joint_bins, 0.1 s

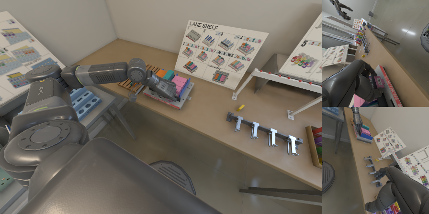R joints 94 107 -70 120 119 -76 -29, 294 -402 209, 0 1 -100, 71 70 1, 79, tips 15 0 124, 24 94 126, 6 94 125, -10 40 66, -21 39 60. L joints 68 70 -71 126 85 -46 -46, 410 182 73, 45 -1 -89, 1 100 0, 22, tips 16 -21 124, 15 -71 125, 7 -45 62, -10 -43 56, -22 -42 51. Torso joints 271. Base. Head 29 52. Camera 83 36 500, 49 30 -82, 49 -87 -3

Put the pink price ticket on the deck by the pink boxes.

128 128 128 128 128 128 128 210 128 128 128 128 128 128 128 128 128 128 128 128 128 128 128 127 128 128 128 127 128 128 19 128 131 129 127 125 129 128 128 128 128 128 128 128 128 128 128 128 128 128 128 128
